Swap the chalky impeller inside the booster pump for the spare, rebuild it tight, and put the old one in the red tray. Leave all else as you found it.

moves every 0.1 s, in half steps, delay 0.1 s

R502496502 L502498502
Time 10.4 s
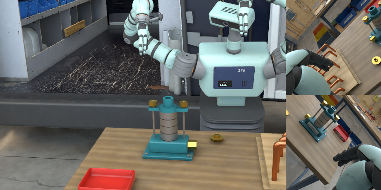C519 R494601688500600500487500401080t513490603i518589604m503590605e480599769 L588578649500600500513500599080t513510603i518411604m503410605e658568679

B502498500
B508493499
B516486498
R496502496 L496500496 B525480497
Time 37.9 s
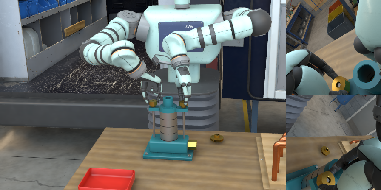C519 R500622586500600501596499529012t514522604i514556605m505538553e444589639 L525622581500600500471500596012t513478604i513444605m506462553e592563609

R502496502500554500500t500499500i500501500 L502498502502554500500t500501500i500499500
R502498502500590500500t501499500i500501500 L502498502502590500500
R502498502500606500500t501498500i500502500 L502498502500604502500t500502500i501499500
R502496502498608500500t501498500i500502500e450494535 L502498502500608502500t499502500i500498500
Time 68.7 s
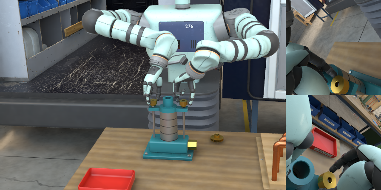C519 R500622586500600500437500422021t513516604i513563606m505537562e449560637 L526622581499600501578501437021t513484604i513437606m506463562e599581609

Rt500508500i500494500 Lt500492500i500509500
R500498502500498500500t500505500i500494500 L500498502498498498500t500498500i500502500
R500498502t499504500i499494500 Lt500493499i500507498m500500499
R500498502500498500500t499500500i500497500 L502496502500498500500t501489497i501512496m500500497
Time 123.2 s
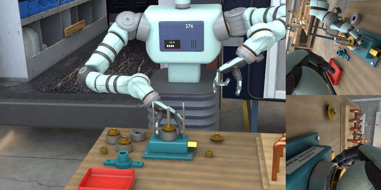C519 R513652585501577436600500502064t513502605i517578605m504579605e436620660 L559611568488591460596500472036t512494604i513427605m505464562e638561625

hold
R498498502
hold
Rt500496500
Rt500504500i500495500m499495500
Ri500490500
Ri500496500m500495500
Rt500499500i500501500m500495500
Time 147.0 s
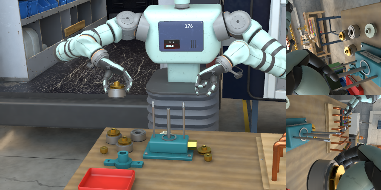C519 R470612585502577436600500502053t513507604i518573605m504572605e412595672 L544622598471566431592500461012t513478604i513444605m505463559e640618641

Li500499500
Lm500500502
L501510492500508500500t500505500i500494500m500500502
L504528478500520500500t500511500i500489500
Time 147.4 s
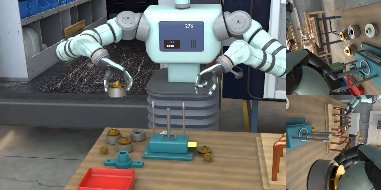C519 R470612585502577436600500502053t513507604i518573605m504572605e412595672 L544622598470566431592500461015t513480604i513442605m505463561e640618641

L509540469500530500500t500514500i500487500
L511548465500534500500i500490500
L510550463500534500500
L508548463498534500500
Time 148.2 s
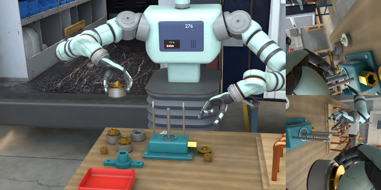C519 R470612585501577436600500502053t513507604i518573605m504572605e412595672 L546645583440566454561501421037t513495604i513427605m505464562e632622637

L503554492500516500500
L502550498
L502532502498500498500
hold
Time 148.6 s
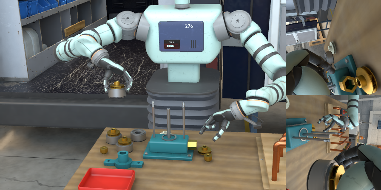C519 R470612585502577436600500502053t513507604i518573605m504572605e412595672 L546656581435565460553501415037t513495604i513427605m505464562e627625636

hold
hold
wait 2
L502496500
hold
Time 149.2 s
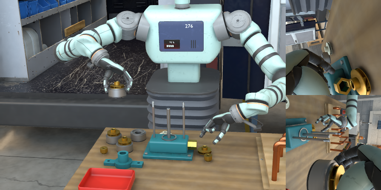C519 R470612585502577436600500502053t513507604i518573605m504572605e412595672 L546657581436566460553500415037t513495604i513427605m505464562e627625637

hold
L498510500
L492522497
L490528497
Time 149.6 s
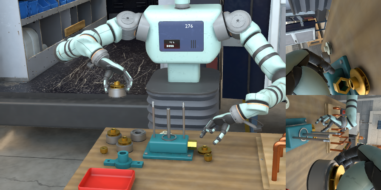C519 R470612585502577436600500502053t513507604i518573605m504572605e412595672 L546658581436566460553500415037t513495604i513427605m505464562e626625637

L492532497
L496528500
L496522502
Rt501519498 L498512502
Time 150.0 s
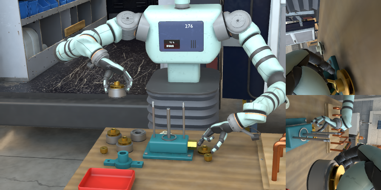C519 R470612585502577436600500502053t513507604i518573605m504572605e412595672 L544666579436566460553500415037t513495604i513427605m505464562e622628637

hold
hold
L502496502
Lt500496500i500502500
Lt500490500i500508500
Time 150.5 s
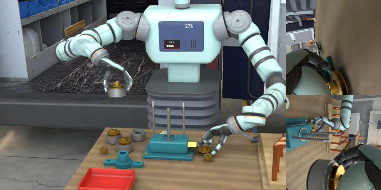C519 R470612585502577436600500502053t513507604i517573605m504572605e412595672 L544667579436566460553500415037t513495604i513427605m505464562e621629637

Lt500487500i500511500
Lt500489500i500511500
Lt500499500i500502500
Lt501492499i502509499m500500498
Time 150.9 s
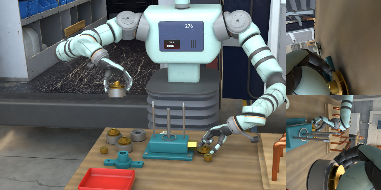C519 R470612585502577436600500502053t513507604i517573605m504572605e412595672 L544667579436566460553500415026t512487605i512433606m505464562e622629637

Lt501484497i502516497m500500497
Lt501482496i502517496
Lt502480496i502520496m500500497
Lm500500497
Li502520496
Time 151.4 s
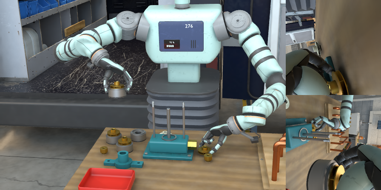C519 R470612585502577436600500502053t513507604i517573605m504572605e412595672 L544667579436566460553500415024t513486604i513435605m505463558e622629637

L502494502t501480496m500500497
L504476500
L506452501
L508432501m500500498
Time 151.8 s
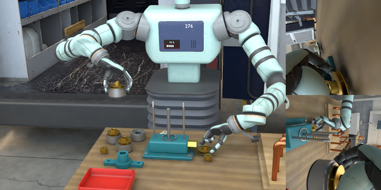C519 R470612585502577436600500502053t513507604i517573605m504572605e412595672 L544666579436566460553500415024t513486604i513435605m505463555e622628637

L510420501
L506414501500494500500
L500414502500484500500
L495416506500478502500t502480496m500499499
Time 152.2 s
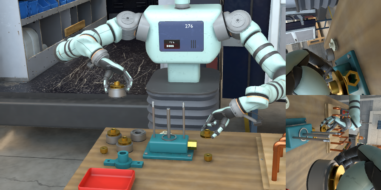C519 R470612585502577436600500502053t513507604i517573605m504572605e412595672 L546647579438566457557499418024t513486604i513435605m505463554e630620634

L493416505500474502500
L491414505500472502500
L489414507500472502500
L485418507500472500500
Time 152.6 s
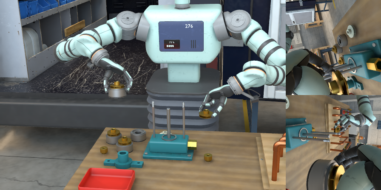C519 R470612585502577436600500502053t513507604i517573605m504572605e412595672 L544629579448566445572500431025t513486605i513435605m505462553e635613633

L477422508500472500500
Rt499520498i500487499 L455438512500472502500
L434458516500472502500
L424478517500474500500e441502464
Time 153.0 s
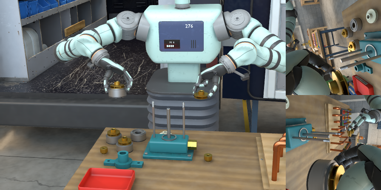C519 R470612585502577436600500502053t513507604i518573605m504572605e412595672 L539615580460566436584499446025t513486605i513435605m505462553e634607629

L420492518500476500500
L420498520500486502500
L424506519
L446530513
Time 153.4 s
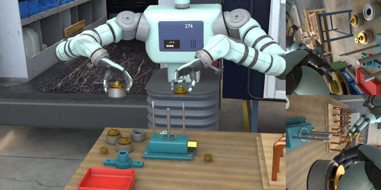C519 R470612585502577436600500502053t512507604i519572605m504572605e412595672 L521613583471565430592500461025t513486605i513435605m505462553e620608621

Rt502520498m500494499 L471550509500500500500
L491548505
L502534504
L504516502
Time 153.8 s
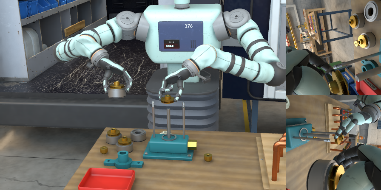C519 R470612585502577436600500502053t513507604i519572605m504572605e412595672 L513623585471566430592500461025t513486605i513435605m505462553e613615622

L502502502
hold
hold
L502500504498500502500
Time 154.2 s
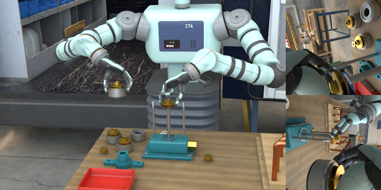C519 R470612585502577436600500502053t513507604i519572605m504572605e412595672 L513624585471565430592500461025t513486605i513435605m505462553e613616623

L503502506496500502500
L504504504
L502504502
L502504502
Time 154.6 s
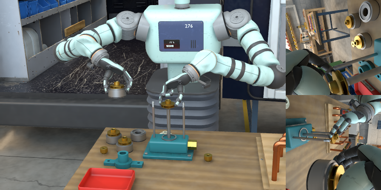C519 R470612585502577436600500502053t513507604i519572605m504572605e412595672 L513626585470564429592500461025t513486605i513435605m505462553e614617624

L502504502
L502502502
hold
hold
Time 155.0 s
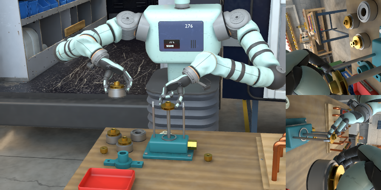C519 R470612585502577436600500502053t513507604i519572605m504572605e412595672 L513627585470564429592500461025t513486605i513435605m505462553e614618624

hold
L502516502
L502534502
L502542504e498530522
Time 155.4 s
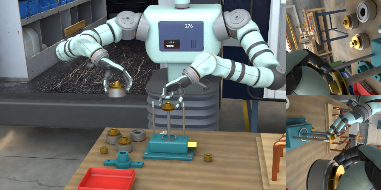C519 R470612585502577436600500502053t513507604i519572605m504572605e412595672 L513629585470564429592500461025t514486605i513435605m505462553e614619625

L502548504
L502550502
L502550502
L502548502
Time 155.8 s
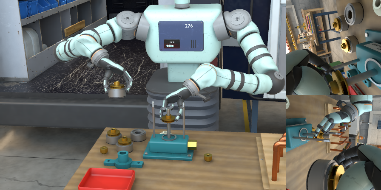C519 R470612585502577436600500502053t513507604i519572605m504572605e412595672 L513640585470564429592500461025t514486605i513435605m505462553e614625630

L502546502
L502538502
L502528502
L502516502
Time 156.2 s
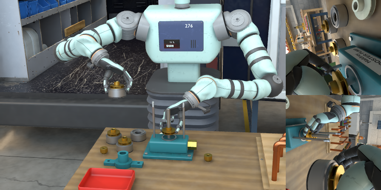C519 R470612585502577436600500502053t513507604i519572605m504572605e412595672 L513650585470564429592500461025t514486605i513435605m505462553e614629633

L502508502
L502504502
hold
hold
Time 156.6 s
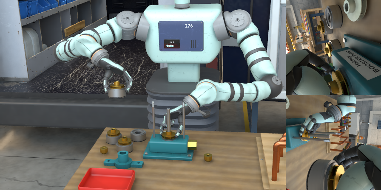C519 R470612585502577436600500502053t513507604i519572605m504572605e412595672 L513654585470564429592500461025t513486605i513435605m505462553e613630634

Lt501484497i501515497
Ri498487499 Lt500495499i500505499
Lt500501500i500499500
Lt500501500i500499500
Lt500502500i500499500
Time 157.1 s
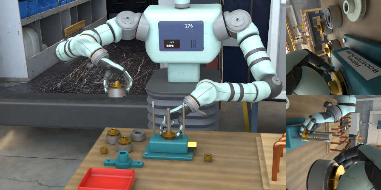C519 R470612585502577436600500502053t514507604i518572605m503572605e412595672 L513654585470564429592500461027t513488605i513433605m505462553e613630634

L503496506t500502500i500498500
L515490532498500500500t500506500i500495500m500500501
L530482559t500507500i500494500m500501505
L550470563t500505500i500496500m500500505e551508531
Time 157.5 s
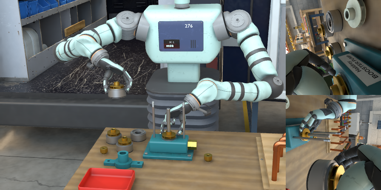C519 R470612585502577436600500502053t514507604i517572605m503572605e412595672 L516652592471564429592499461034t513492605i513428605m505463554e617632638

L570460549502500500500m500500505e566490525
L582452526508498497500m500500505e574460507
R506496501 L588446505517496494500e575434491
R522498500502504500500 L588444489521494494500m500501503
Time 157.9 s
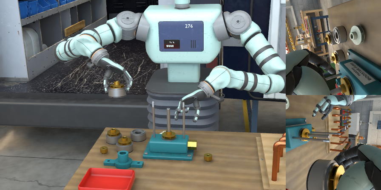C519 R470611585502577436600500502053t514507604i517572605m503572605e412595672 L531644598472567431593499462037t513495605i513427605m505463560e629628641

R542496502504508498500 L581440476521494494500
R560494502506512499500 L568436458521494494500m500500501
R572494501508514499500 L556432443521494492500
R578494502508514499500 L543430430521494492500
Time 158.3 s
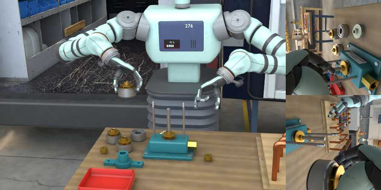C519 R480612585498579439600499495053t514507604i517572605m503572605e415594667 L547632591479578442594500467037t513495605i513427605m505464562e643609637

R578494502508514499500 L534432425519494494500
R576494501508514497500 L530434425519494494500
R578494502506514497500 L527438430519494494500
R578496502506510499500 L521448446515496495500
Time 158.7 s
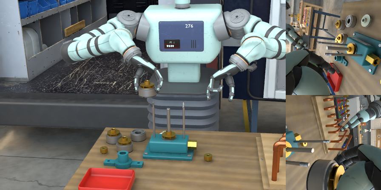C519 R497612584492583445599499484053t514507604i517572605m503572605e422592657 L555618575486587454596500471037t513495605i513427605m505463562e641594629

R572502503504506498500 L516462463510496497500
R556524503 L508480483
R536546504 L500492496
R516554506
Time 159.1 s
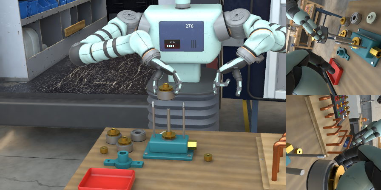C519 R513618584490585448598499479053t514507604i517572605m503572605e433596648 L559612567488591460596500473037t513495605i513427605m505463562e637588624

R504548504 L498496504
R498538504
R498526504
R500512504t499520498m502495499
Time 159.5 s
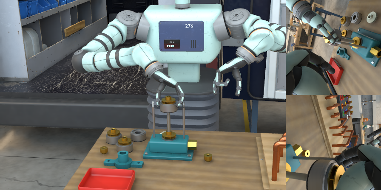C519 R512627584491584447598498479052t514506604i517572605m503571605e434602650 L558611568488591459596500473037t513495605i513427605m505463562e637588624

hold
hold
hold
hold
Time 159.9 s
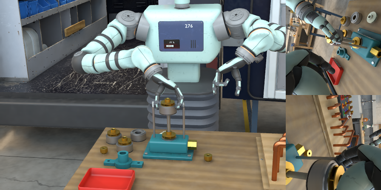C519 R512628585491584447598498480053t513506604i517572605m504571605e434602650 L558612568488591459596500473037t513495605i513427605m505463562e637588624

hold
L504498502
hold
hold
L502498502
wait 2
R506500503
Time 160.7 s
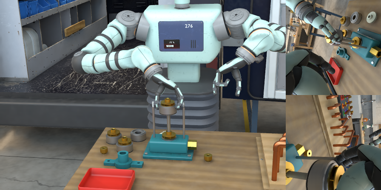C519 R512628585491584447598498480053t513506604i517572605m504570605e434602650 L558612568488591459596500473037t513495605i513427605m505463562e637588624

R506504501
R504506500e508512499
R504508500
R504506498
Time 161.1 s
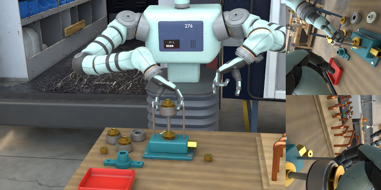C519 R512630585491584447598497480053t513506604i517572605m504570605e434604651 L558612568488591459596500473037t513495605i513427605m505463562e637588624

R504504498
R504504500
hold
hold
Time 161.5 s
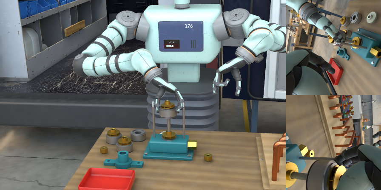C519 R512631585491584447598497480053t513506604i518572605m504570605e434605651 L558612568488591459596500473037t513495605i513427605m505463562e637588624

hold
R504492498
R504488498
R504484500
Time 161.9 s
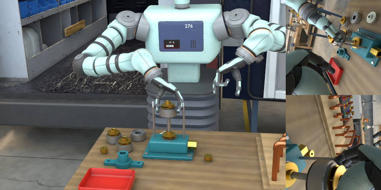C519 R512631585491584447598498480053t513506604i518571605m505570605e434605651 L558612568488591459596500473037t513495605i513427605m505463562e637588624

R504482500
R504484500t501521498m499497500
hold
R504492500
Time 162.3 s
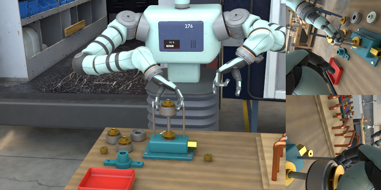C519 R512629585491584447598498480053t513506604i518571605m505570605e434604650 L558612568488591459596500473037t513495605i513427605m505463562e637588624

hold
hold
R504498500
R504502498
R504506498
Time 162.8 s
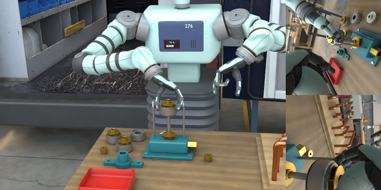C519 R513629585491584447598498480053t513505604i518571605m505570606e434604651 L558612568488591459596500473037t513495605i513427605m505463562e637588624

R504508498
hold
hold
hold
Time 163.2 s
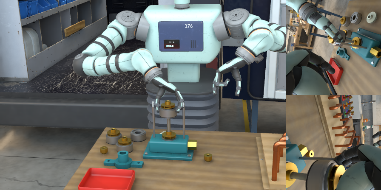C519 R513631585491584447598497480053t513505604i517571605m504570606e434605651 L558612568488591459596500473037t513495605i513427605m505463562e637588624

hold
R504518498
R502536498
R504546498
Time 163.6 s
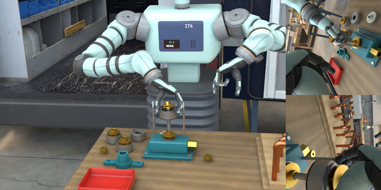C519 R512634585492584447598497480053t513505604i517571605m504570606e435606651 L558612568488591459596500473037t513495605i513427605m505463562e637588624

R504550498
R504552498
R504550500
R506540501
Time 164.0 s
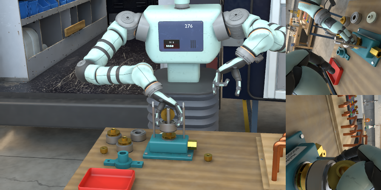C519 R512646584492584447598497480053t513506604i517571605m504570606e436612654 L558612568488591459596500473037t513495605i513427605m505463562e637588624

R506528501t501521498m499496499
R504518498
R504512498
R504508498
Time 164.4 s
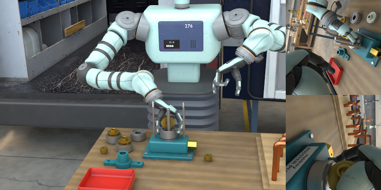C519 R512651585492584447598497480052t514505604i517571605m503570605e437616656 L558611568488591459596500473037t513495605i513427605m505463562e637588624

hold
hold
R502500500
R502498502
R504498502
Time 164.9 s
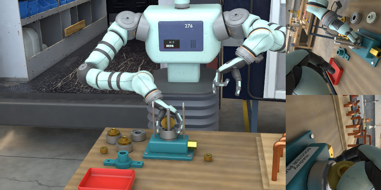C519 R512651585492584447598497480052t513506604i516572605m503570605e437616656 L558612568488591459596500473037t513495605i513427605m505463562e637588624

hold
hold
R502496502500500500500
hold
